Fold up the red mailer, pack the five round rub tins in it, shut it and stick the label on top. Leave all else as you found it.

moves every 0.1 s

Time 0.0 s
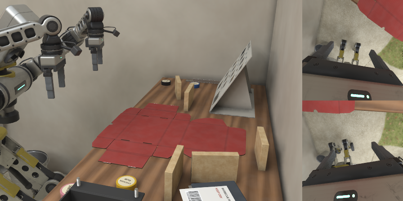C520 R420585490500600500499500400110e359551458 L441583572500600500499500400110e404561624

hold
R500499500 L500499500
R500495500e500494500 L500495500e500494500
R500489500e500488500 L500489500e500488500
R500483500e500483500 L500483500e500483501
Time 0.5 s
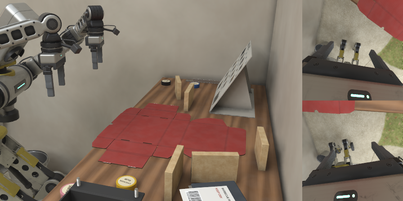C520 R420582490500600500499500400110e359548458 L441581571500600500499500400110e404558624

R500479500e500480500 L500479500e500480499
R500474500e500477501 L500474500e499477498
R500474500e500477502 L500473500e499476497
R500477500e500478501 L500477500e499478499
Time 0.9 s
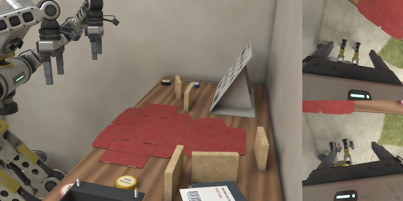C520 R420572490500600500499500400110e359539458 L441570572500600500499500400110e403549623

R500479500e500479500 L500480500e500480500
R500479500e500479500 L500479500e500479500
R500480500e500479499 L500480500e500479501
R500480500e500479499 L500480500e500479501
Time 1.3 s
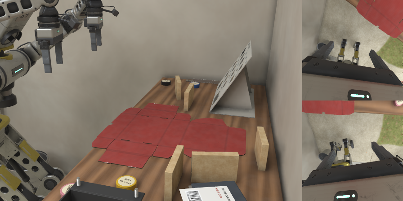C520 R420563490500600500499500400110e359530458 L441561572500600500499500400110e403540623

R500479500e500479500 L500479500e500479500
R500478500e500479501 L500478500e500479499
R500480500e500480500 L500479500e500480500
R500480500e500480500 L500480500e500480500
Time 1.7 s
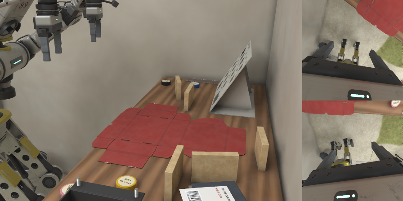C520 R420554490500600500499500400110e359521459 L441552572500600500499500400110e403531623

R500481500e500480499 L500481500e500480501
R500480500e500479500 L500480500e500479500
R500479500e500479500 L500479500e500479500
R500479500e500479500 L500479500e500479500
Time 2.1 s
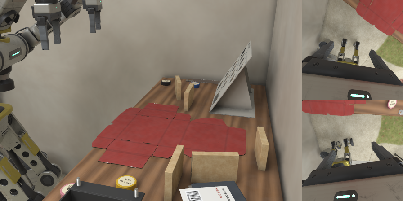C520 R420545489500600500499500400110e359512458 L441543572500600500499500400110e403522623

R500480500e500479500 L500480500e500480500
R500481500e500480500 L500481500e500480500
R500482500e500481499 L500482500e501481501
R500485500e500482497 L500485500e502482503
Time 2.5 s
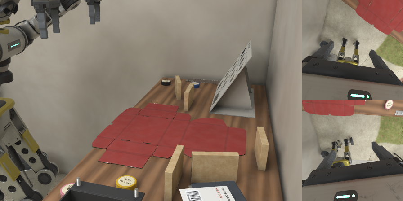C520 R420537490500600500499500400110e359503458 L441535572500600500499500400110e403514623

R500491500e500487498 L500491500e502488503
hold
R500499500
hold
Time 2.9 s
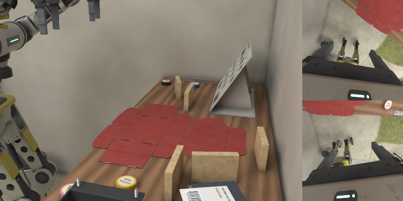C520 R420535490500600500499500400110e359500458 L441533572500600500499500400110e404511624

hold
L500499500
hold
L500500499499500500500
L500501496498499500500
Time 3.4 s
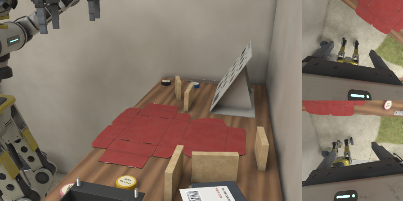C520 R420534490500600500499500400110e359500458 L441533571500600499499499400110e404511624

L499502493495497501500
L498503489493496502500e500500504
L497504486490494503500e500500506
L496504482488492504500e500502507
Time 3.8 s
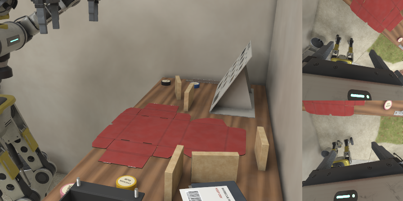C520 R420534490500600500499500400110e359500458 L440535566497599487507488401110e404511626

L494504479486491506500e501504509
L493502476484489508500e501504510
L491500473481486511500e501504512
L490497471480484514500e501505513
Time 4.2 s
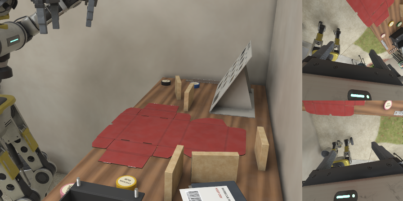C520 R420534490500600500499500400110e359500458 L437535555489592462528466410110e404513630

L489493470479482517500e501506514
L488489470478480521500e501507516
L489484471477478525500e501508517
L492479474477477530500e500509517
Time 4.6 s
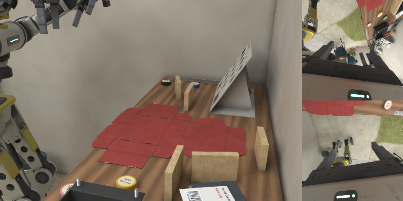C520 R420534490500600500499500400110e359500458 L432530543479569431565457437110e405515636

L496474477477475535500e500509518
L502471481478474540500e499510519
L508469486478474544500e499510519
L516470492479474548500e498511519
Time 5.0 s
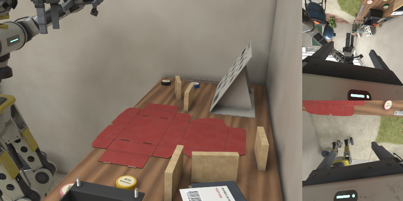C520 R420534490500600500499500400110e359500458 L434517535481529406598495479110e404519643

L525473499479474552500e497511520
L534480507480474556500e496512520
L542489515480474559500e496512520
L547500521480474560500
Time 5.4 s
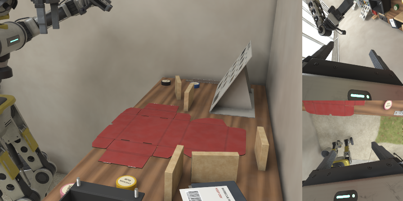C520 R420534490500600500499500400110e359500458 L449511539511495401572570505110e403524652

L549514527481474561500
L548528533481475562500
L544542538481474561500
L537554541482473560500
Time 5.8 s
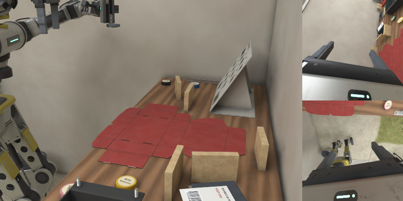C520 R420534490500600500499500400110e359500458 L468524554553498415488599491110e400529660

L527565543483472560500
L515573544484471558500
L502578545486470556500e492510514
L490578545488470553500e491506512
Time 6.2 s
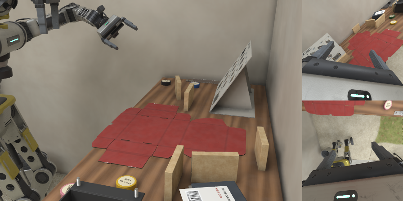C520 R420534490500600500499500400110e359500458 L473556573571537440431554452110e396533667

L477574543491469550500e491504511
R500500500 L467570541493469547500e491503510
L459563539496469544500e492502509
L454554537498470541500e492501508
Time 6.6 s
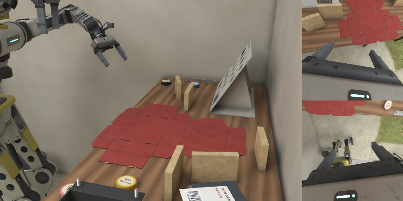C520 R420534490500600500499500400110e359500458 L458585590554576464443501418110e392535672

L451545533500472537500e493499506
L451536530502475532500
L453527526504478528500
L457520522505480524500
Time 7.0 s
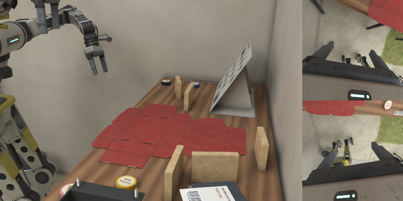C520 R420534490500600500499500400110e359500458 L437599602524595481480486403110e389536675

L463514518505483521500
L469510515505486517500
L475507512504490513500
L482504508503493509500e498498501
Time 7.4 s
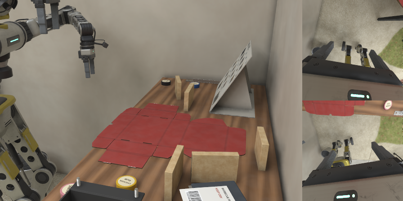C520 R420534490500600500499500400110e359500458 L424603608504599490502490401110e387537676

L489502505502496506500e500496498
L495501502501498503500
hold
hold
hold
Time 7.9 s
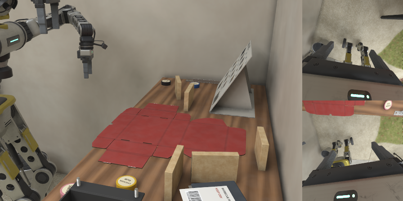C520 R420534490500600500499500400110e359500458 L422604609500600491505491401110e387536676

hold
R500501500501502500500
R499501500503504499500
R499501500505507499500
R499502500507510499500e492502496
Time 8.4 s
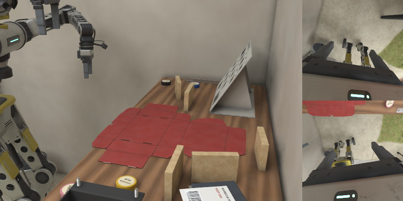C520 R420535490501600504493504400110e358501457 L422604609500600491505491401110e387536676

R499503501509513499500
R498503502511516499500e487504493
R498502501513518499500
R499502502515521499500e484507490
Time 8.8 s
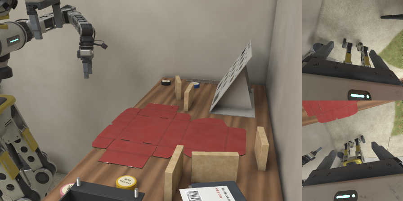C520 R419536490505598519471520406110e353503454 L422604609500600491505491401110e387536676

R500502504518523501500e482508490
R500501505521525502500e482510489
R501500506523527504500e482514487
R502497507526529506500e482517486
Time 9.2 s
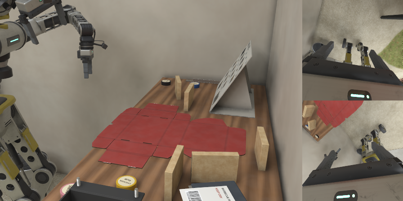C520 R419536492514589544439543433110e345507449 L422604609500600491505491401110e387536676

R503495507530530509500e482519486
R505493507533530512500e482522486
R507491507536530515500e484524487
R509489508538529519500
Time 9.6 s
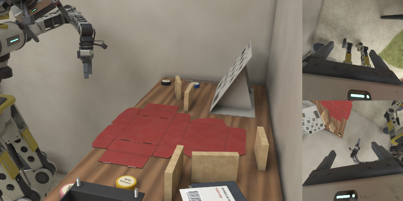C520 R421534495527564572413548490110e338516443 L422604609500600491505491401110e387536676

R510486506541527522500
R512485505544525526500
R514485503546522530500e495531488
R516486502548518534500e499532489
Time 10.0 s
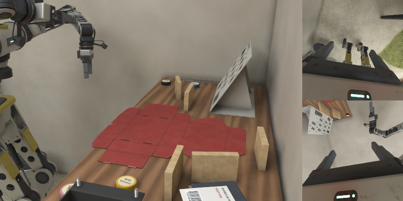C520 R426527497541524588410501543110e334529438 L422604609500600491505491401110e387536676

R518488501550514537500e503533490
R523491500552510540500e509535491
R529497499554506543500e517534493
R537506500555503545500e523534494
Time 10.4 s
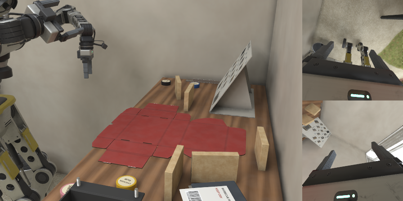C520 R436524498553485583440423524110e338543434 L422604609500600491505491401110e387536676

R543518504553501547500e529534497
R545530513550499550500e535532500
R543543525546496553500e539529503
R537553539540493555500e542520507
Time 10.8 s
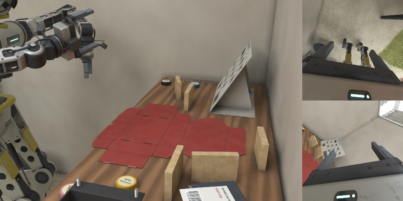C520 R455536503570474567509411456110e352557434 L422604609500600491505491401110e387536676

R528561552534492556500e544513510
R517566557527493558500e543507513
R505567554519496557500e539501514
R498561542511501554500e533495513
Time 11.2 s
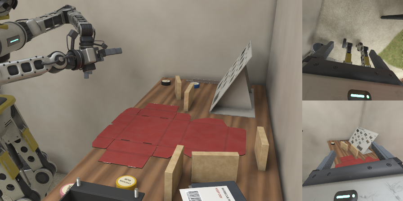C520 R463563526572508569568471433110e370561439 L422604609500600491505491401110e387536676

R492554530505504549500e528489512
R485549520500506544500e524486512
R480545512496507541500e521484511
R475541507493508538500e520482511
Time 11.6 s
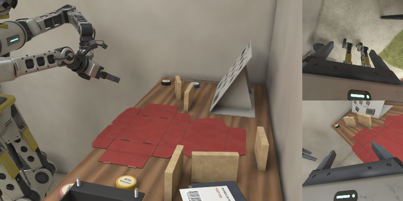C520 R457585536557551564565520426110e381555444 L422604609500600491505491401110e387536676

R473536501490509535500e518481512 Le500500499
R471530496488510531500e516480512
R470525491487510528500e513481511
R470520488487510525500e511480511
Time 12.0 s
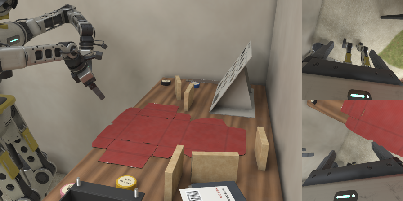C520 R445598535534582546540532414110e387547449 L422604609500600491505491401110e387535676

R472516485486510522500e510482511
R475511484486510519500e508484509
R478507484487509516500e506487507
R480504484488508513500e504487506
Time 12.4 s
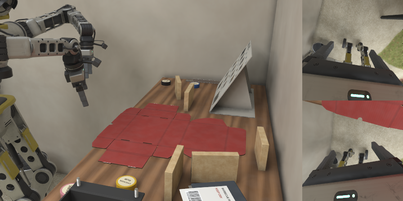C520 R434603528513596525518522404110e390541452 L422604609500600491505491401110e387535676

R483502485490507511500e503487506
R486501488491506509500e503489506
R489500491493504507500e502492504
R493500494495503505500
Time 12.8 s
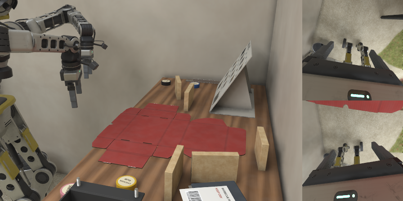C520 R427604523501599511507511401110e391536455 L422604609500600491505491401110e387536676

R497500496
R498500498
hold
hold
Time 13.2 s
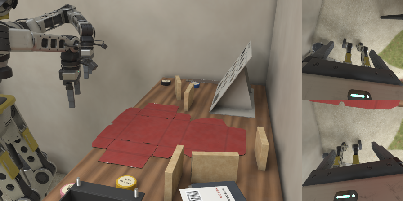C520 R426604522500600509505509401110e391536455 L422604609500600491505491401110e387535676

hold
B503500497
B514500487
B528499473
L503501499 B542498459
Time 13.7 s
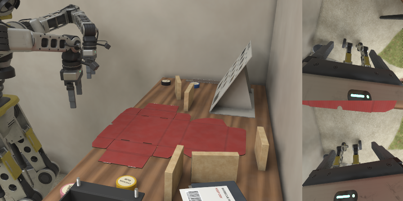C520 R430603518500600509501509400110e393536452 L429604606500600491501491400110e397535674

B553498449
R501501499 B559497443
B561497441
R500500499 L500500499 B558497444
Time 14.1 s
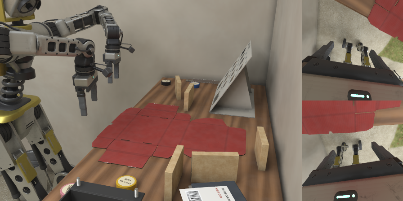C520 R446604500502600509485509402110e398536441 L459604587498600491485491402110e438535659

B552498450
B542498459
B529499471
L499499501500500499500 B514499486
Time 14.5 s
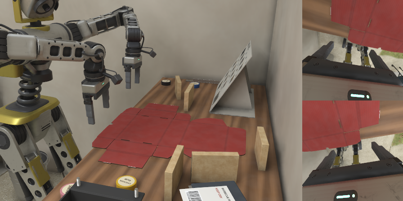C520 R456604484502600509473509404110e401536432 L480604569497600492473491404110e468535643

R499499502499500500500 L498499502
hold
hold
hold
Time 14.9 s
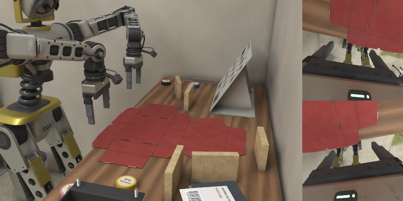C520 R456604484502600508473508404110e401535432 L480604568498600492472491404110e469535643

hold
L500500500
hold
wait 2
R499522499500500500470 L500522499500500500470
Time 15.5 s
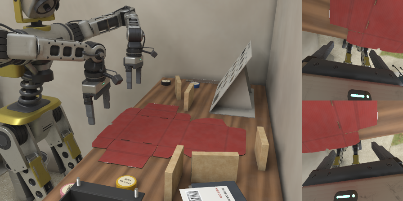C520 R456604484502600508473509404110e401535432 L480604568498600492472491404110e469535643

R499545498500501500460 L500545498500500500460
R498555498500501500460 L500555498500501500460
R499551499500500500484e509520501 L500551498500501500481e510518489
R499541500e510515503 L500540499
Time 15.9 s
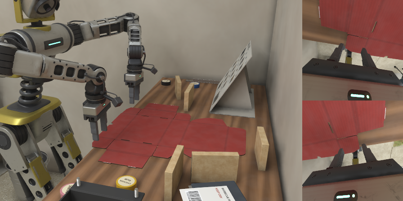C520 R455624483502600508472508404055e405544432 L480624567497600492471491405055e473543639

R500528500 L500528499
R500514500 L500514499
R499505500 L499505500
hold
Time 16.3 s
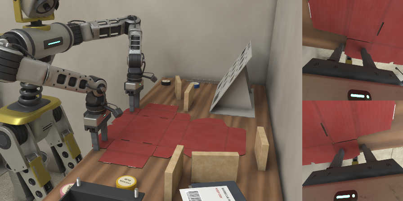C520 R455631483503600508472508404055e407547433 L480631567498600492471492405055e475546636

hold
R500502504501501500500 L498502497
R501502508 L497502493
R502501510 L497501491
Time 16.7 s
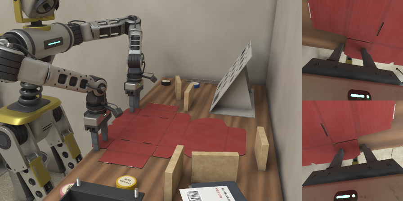C520 R455631484503600507471507405057e408547433 L480631566498600493471493404057e475546635

R502501509 L497501490
R500501502 L496501488
R498500495 L495500485
R497500490 L494500481
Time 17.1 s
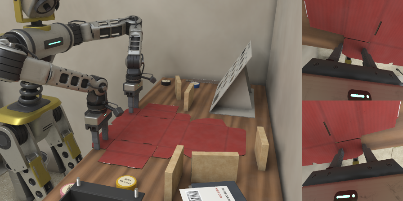C520 R455631484502600507471507405057e408547433 L479631564498600494472494404058e477546632

R496500489 L494500480
R496500490 L494500480
R497500490 L494500481
R497500490 L494500480
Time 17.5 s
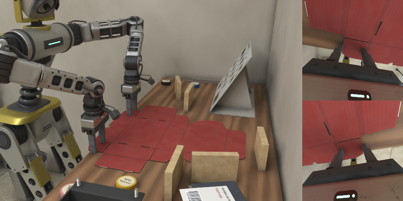C520 R454631479502600507471507405056e403547431 L477631558498600495472494404058e479546627

R497500490 L494500481
R498499495 L496498485
R500497500 L497497490
R501494504 L499494494
